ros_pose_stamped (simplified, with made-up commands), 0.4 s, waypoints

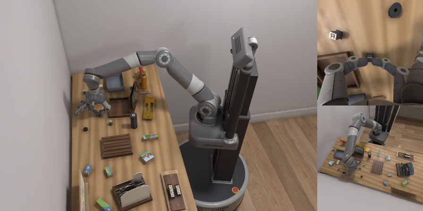R 707 59 29, 0 1 -100, 100 -2 0, 8, tips 0 -17 158, 30 125 157, 0 14 161, -30 121 160. Base. Camera 254 1374 1433, 5 -71 -71, -100 -8 1
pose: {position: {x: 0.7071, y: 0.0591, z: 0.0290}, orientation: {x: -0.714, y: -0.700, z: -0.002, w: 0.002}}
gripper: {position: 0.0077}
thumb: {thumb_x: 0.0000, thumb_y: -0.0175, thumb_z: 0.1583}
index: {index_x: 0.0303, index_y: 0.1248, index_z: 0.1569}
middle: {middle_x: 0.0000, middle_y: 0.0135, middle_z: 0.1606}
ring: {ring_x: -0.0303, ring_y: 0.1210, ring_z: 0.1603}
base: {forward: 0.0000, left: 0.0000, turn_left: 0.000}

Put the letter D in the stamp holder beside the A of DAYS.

pose: {position: {x: 0.7066, y: 0.0591, z: 0.0329}, orientation: {x: -0.714, y: -0.700, z: -0.002, w: 0.002}}
gripper: {position: 0.0000}
thumb: {thumb_x: 0.0000, thumb_y: -0.0149, thumb_z: 0.1570}
index: {index_x: 0.0303, index_y: 0.1149, index_z: 0.1641}
middle: {middle_x: 0.0000, middle_y: 0.0081, middle_z: 0.1581}
ring: {ring_x: -0.0303, ring_y: 0.1158, ring_z: 0.1643}
